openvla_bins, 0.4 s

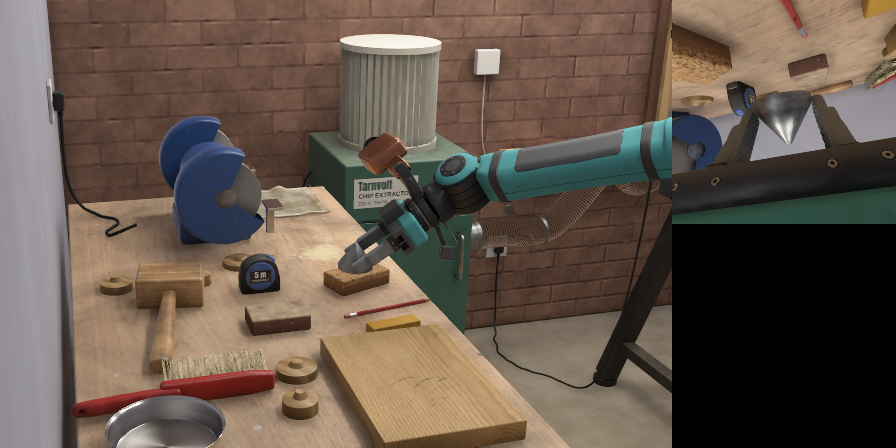R 35 59 1533, -82 57 6, 17 33 -93, 59. Camera 660, 1 -94 -33

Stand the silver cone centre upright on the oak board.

145 152 60 128 132 129 113
